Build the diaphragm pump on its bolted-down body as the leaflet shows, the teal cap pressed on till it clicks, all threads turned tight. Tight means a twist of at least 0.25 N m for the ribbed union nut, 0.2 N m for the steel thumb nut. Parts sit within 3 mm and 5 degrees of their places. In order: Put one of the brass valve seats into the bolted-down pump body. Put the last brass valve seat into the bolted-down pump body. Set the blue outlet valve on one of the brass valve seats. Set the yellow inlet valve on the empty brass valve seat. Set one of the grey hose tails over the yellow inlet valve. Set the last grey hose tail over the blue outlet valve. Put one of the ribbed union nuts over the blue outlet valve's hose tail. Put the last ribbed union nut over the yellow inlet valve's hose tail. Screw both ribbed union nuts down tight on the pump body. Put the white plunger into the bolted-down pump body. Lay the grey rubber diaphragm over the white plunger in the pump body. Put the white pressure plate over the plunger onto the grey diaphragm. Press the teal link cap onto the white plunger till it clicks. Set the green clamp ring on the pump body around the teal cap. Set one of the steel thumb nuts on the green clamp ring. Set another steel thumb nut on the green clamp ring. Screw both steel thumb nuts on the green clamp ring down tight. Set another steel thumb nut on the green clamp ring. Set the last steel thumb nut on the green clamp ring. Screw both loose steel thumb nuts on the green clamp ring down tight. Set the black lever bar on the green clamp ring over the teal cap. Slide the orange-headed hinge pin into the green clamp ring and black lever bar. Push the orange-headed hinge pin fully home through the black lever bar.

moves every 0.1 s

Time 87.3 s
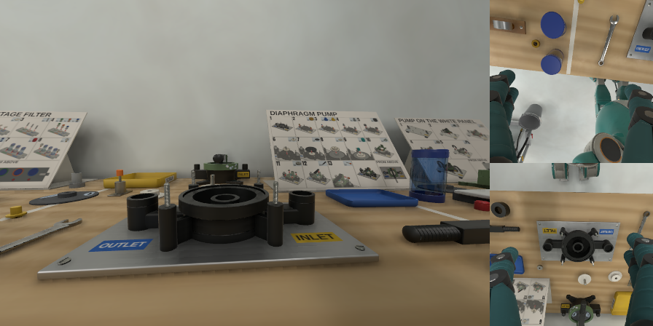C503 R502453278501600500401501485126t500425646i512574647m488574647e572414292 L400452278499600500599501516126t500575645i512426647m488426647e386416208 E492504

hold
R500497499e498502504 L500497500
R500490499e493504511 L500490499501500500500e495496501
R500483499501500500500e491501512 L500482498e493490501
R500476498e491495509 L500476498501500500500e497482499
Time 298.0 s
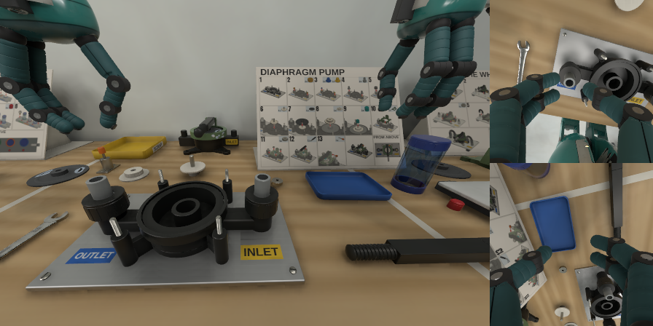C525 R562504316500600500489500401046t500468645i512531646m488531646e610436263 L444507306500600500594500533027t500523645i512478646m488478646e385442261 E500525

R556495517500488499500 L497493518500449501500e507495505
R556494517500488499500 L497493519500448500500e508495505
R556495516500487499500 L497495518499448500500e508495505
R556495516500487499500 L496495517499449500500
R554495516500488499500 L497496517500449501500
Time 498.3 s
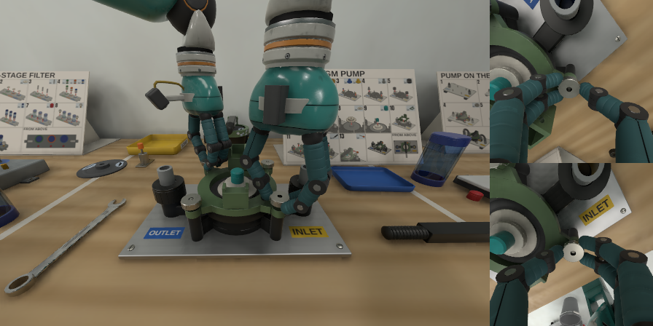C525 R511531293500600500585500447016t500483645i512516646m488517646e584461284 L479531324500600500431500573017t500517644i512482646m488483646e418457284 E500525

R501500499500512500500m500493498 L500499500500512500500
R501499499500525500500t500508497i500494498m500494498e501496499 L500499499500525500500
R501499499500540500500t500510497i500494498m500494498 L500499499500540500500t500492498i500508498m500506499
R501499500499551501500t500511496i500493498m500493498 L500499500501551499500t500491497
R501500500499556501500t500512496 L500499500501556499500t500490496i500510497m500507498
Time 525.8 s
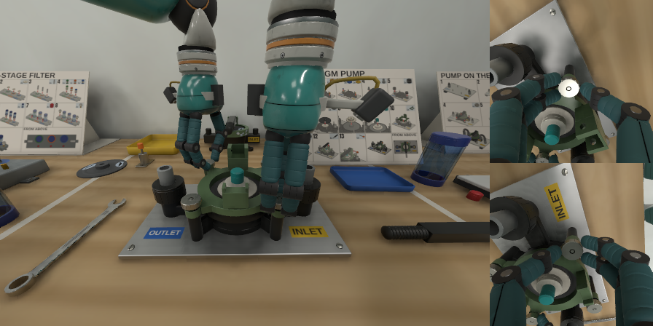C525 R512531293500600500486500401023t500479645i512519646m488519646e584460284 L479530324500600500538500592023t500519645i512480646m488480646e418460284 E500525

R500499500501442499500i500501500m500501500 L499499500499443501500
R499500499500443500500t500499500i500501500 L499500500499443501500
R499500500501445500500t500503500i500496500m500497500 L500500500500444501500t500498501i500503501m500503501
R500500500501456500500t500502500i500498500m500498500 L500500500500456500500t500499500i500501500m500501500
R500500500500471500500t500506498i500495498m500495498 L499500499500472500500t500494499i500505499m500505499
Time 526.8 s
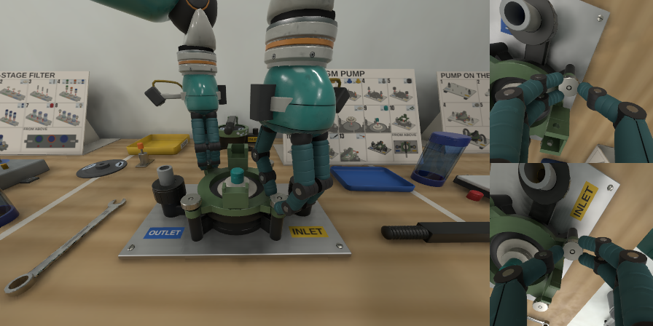C525 R512531293500600500542500409016t500482644i512516646m488516645e584460284 L479530324499600499482500598016t500516645i512483646m488484646e418459284 E500525

R501499500500557500500t500513495 L501500500501557499500i500508497m500507498
R500499500500558501500i500491497 L500499500501557500500
R500499500499555501500t500510497i500493498m500494498e501496499 L500499500500555500500t500493497i500507498m500506498
R500499500499543501500t500503499i500498499m500498499 L500500500500544500500t500498499i500502499m500502499
R500499500500528500500t500499500i500501500m500501500 L499500501501529500500t500501500i500499500m500499500
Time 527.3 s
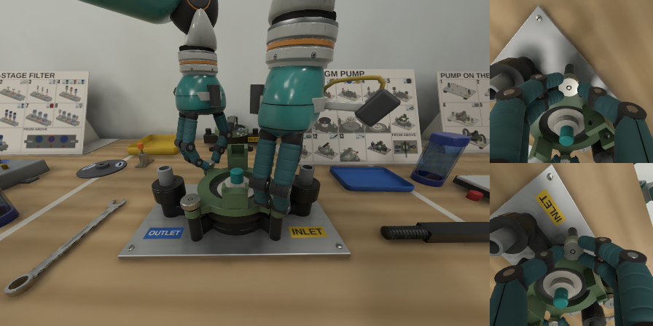C525 R512531293500600500447500415016t500483645i512516646m488516646e584459284 L480530324500600499573501568016t500516645i512483646m488484646e418461284 E500525

R500500500500504500500t500498500i500502500m500502500 L499500501501504500500t500502500i500497500m500498500
R500500500500481500500t500498500 L499500501500481500500t500503500i500496500m500496500
R499500500500462499500 L499500501499461500500e501495500
R499500500501449499500 L499500501499448500500i500498500
R499500500501444500500 L500499500500443500500t500502500
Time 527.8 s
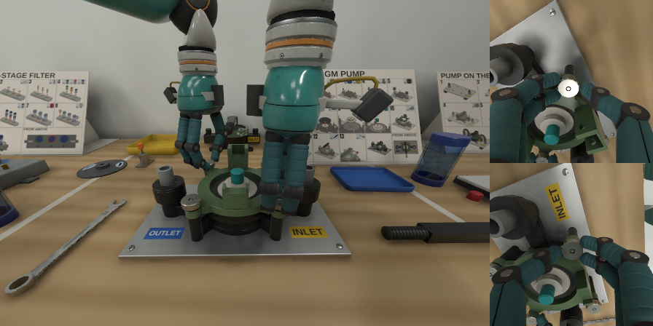C525 R512531293500600500487500401021t500480645i512518646m488518646e584460284 L479530325500600500538500593024t500520645i512479646m488479646e418460284 E500525

R500500500500443500500 L500500500500443501500t500502500
R500500500501443499500 L500500500499443501500
R500500500501445499500t500503501i500498501m500498501 L500500500499446500500t500497500i500504500m500503500
R500500500500456500500t500501500i500499500m500499500 L499500500500457500500m500504500
R500500500500472500500t500507498i500495499m500496499 L499500500500472500500i500504500
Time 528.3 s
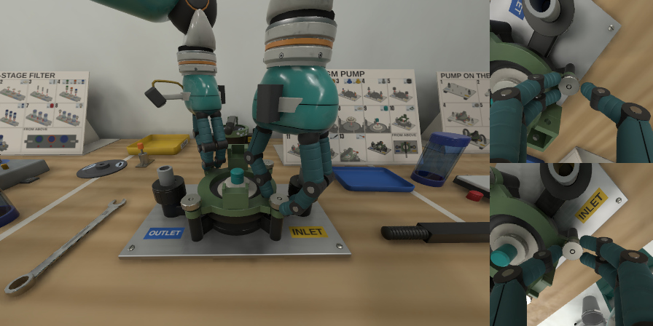C525 R512531293500600500572500431021t500480645i512518647m488518646e584461284 L479530325500600500448500586023t500520645i512480646m488480646e418458284 E500525

R500500500500496500500t500512495i500491496m500492497e499496500 L500500500500496500500t500501500i500501500m500500499
R500500500500519500500t500513494i500490496m500491496 L500500500500519500500t500496499i500503499m500502499
R500500500500539500500t500513495i500489497m500490497 L501500500500538500500t500494498i500505498m500504499
R500499500500551500500i500490497 L501500500501551500500t500495498i500504498m500503499
R501499500499556501500 L500500500501556499500t500495498i500506498m500504499
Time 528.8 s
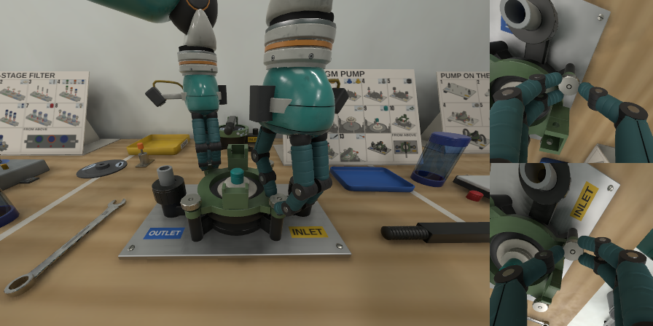C525 R512531293500600500552500414016t500483644i512516646m488516645e584460284 L479530325500600500471500596018t500517645i512481646m488483646e418459284 E500525

R501499500499557501500 L499500500500557500500t500494498i500509498m500504499e500500500
R500500500499558500500 L500500500500557500500t500493498i500509498m500505499
R500500500500554500500t500510496i500493497m500492497e499496500 L500500500501554500500t500494498i500506498m500504499
R498500501500537500500t500503499i500499500m500496499 L499500501501538500500t500498500i500502499m500501500
R498500501500519501500t500498501i500503501m500499500 L498501502500519500500t500501500i500500499m500498500
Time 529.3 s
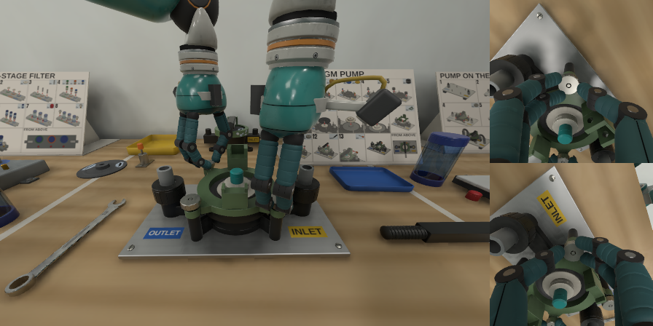C525 R512531293501600500451501413015t500483644i512513645m488518647e584460284 L480530324500600500570500571015t500515644i512480647m488486645e418460284 E500525

R498500501500511501500t500497500i500505501m500501499 L497501503500510500500t500503500i500499499m500495500
R499500501500509500500t500497500i500505501m500502500 L497501503500508500500t500503500
R499500501500508500500i500504500m500501499 L498501502500508500500
R499500501500505500500m500501500 L500501500500506500500t500501500m500499500
R500500500500493500500 L500500500500493500500
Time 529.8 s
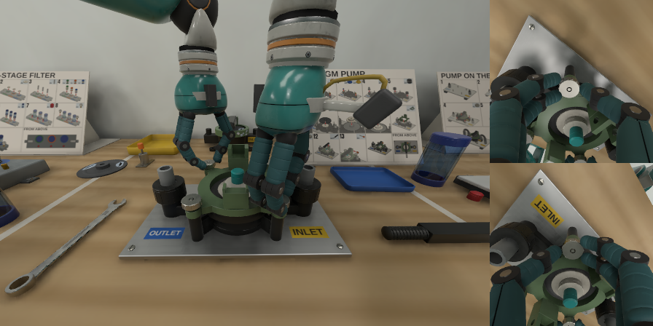C525 R512531293500600500437500422023t500479645i512519646m488519646e585460284 L479530324500600499581501559022t500519644i512480646m488481645e418461284 E500525

R500500500500478500500t500501500 L500500500500477500500
R500500500500461500500 L500500501500461500500
R499500500500448499500t500500501i500501500m500501500 L500500501500449500500
R499500500501444499500t500499500i500502500m500502500 L500500500500443501500m500501500
R499500500501443500500t500498500e499498500 L499500500499443501500m500502500
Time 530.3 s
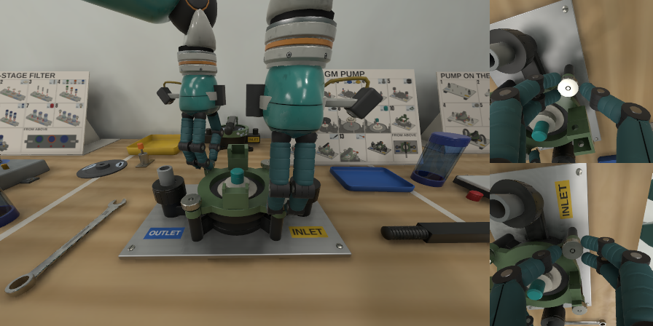C525 R512531293500600500508500400023t500479645i512520646m488520646e584461284 L479530325500600500518500598022t500519644i512480646m488480645e418460284 E500525

R500500500501442500500 L500500500499443500500
R500500500501445499500t500503500i500497500m500496500 L499500500500444500500t500499501i500502501m500502501
R500501500500456499500i500496501 L499500500500456500500t500498501i500509501m500498501e501494500
R500501500500470500500 L500500500500470500500i500505501
R500501500500485500500i500496500m500496500 L500501500500484500500t500496501i500498500
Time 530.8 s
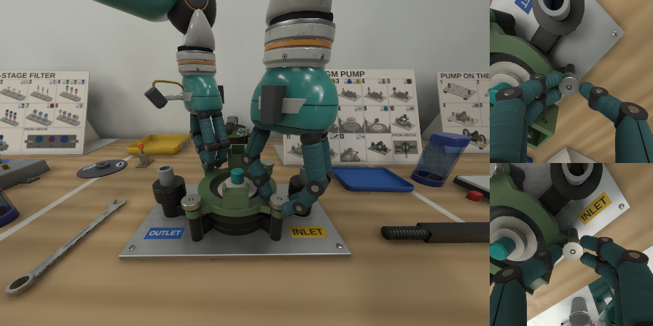C525 R512531293500600500582500443020t500481645i512518647m488518646e584461284 L479530324500600500435500576020t500518645i512482648m488480646e418457284 E500525

R500502500t500499500i500500499m500496500 L500502501t500498500i500504499m500502500
Rt500501500i500498499m500501500 Lt500493497i500508497m500507498
Rt500506498i500495498m500497498 L500501500499501500500t500493497i500511497
Rt500512496i500491497m500493497 Lt500494497i500509497
Rt500510497i500492498 L500500500500501500500m500503499
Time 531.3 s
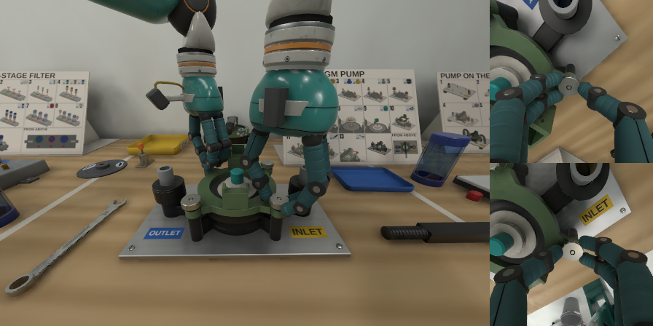C525 R512531293500600500584500446017t500482645i512517646m488516646e584461284 L479531325500600499432501574017t500516645i512481647m488483646e418458284 E500525

Rt500510497i500492498 Lt500493497i500510497m500504499
Rm500493498 Lt500491497i500511497
R500500500500502500500t500512495i500490497m500491497 L500500500500502500500t500489496i500512496m500506499
R500500500500510500500t500515494i500488496m500489496 L500501499501510500500t500487495i500514496m500507498
R500500500500519501500t500516493i500487496m500488496 L499501498501518500500t500487494i500514495
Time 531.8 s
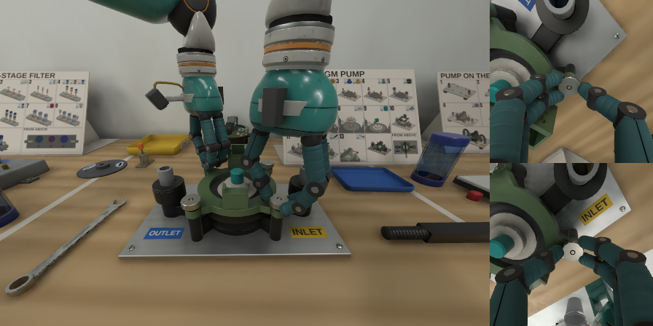C525 R512531293500600500580500440016t500483645i512516646m488516646e584461284 L479531324500600500438500578016t500516645i512482647m488485646e418458284 E500525

R500500500500523501500t500518492i500485495m500486495 L499501499501523500500t500486494i500515495m500507498
R500500499500523500500t500519491i500485494m500485494 L500501499500523500500t500484493i500516494m500508497
R499500499500517500500m500484494 L500501499500517500500t500482492i500517493m500510496
R498500499500511500500t500519491i500489495m500483493 L499501499500511500500t500480491i500519493m500511496
R498500499499508501500 L499501499500508500500m500510496
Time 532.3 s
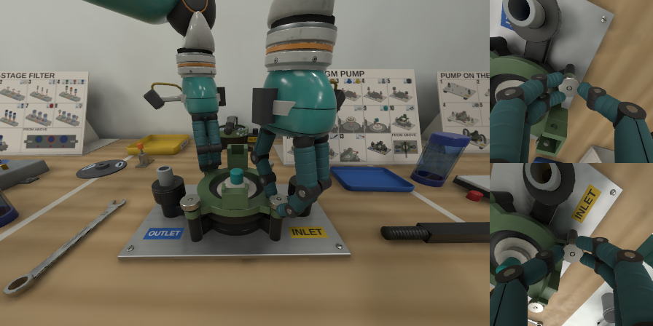C525 R512532293500600501555500417015t500483645i512513645m488517646e584461284 L479531324500600500467500594014t500516645i512483647m488486645e417459284 E500525

R498500499499508501500 L499501499500508500500
R499500500500499500500 L500500500500499500500
hold
hold
hold
hold
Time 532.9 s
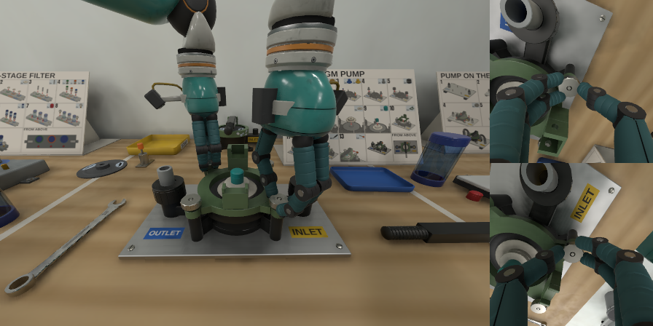C525 R512532294500600500554500416014t500483644i512513645m488517646e584461284 L479531324500600500469500595014t500515645i512483647m488486645e418459284 E500525

R498500499500509500500i500491497m500482493
R497500498500518500500
R497500498500521500500
R498500498500521501500
R498500498500521501500
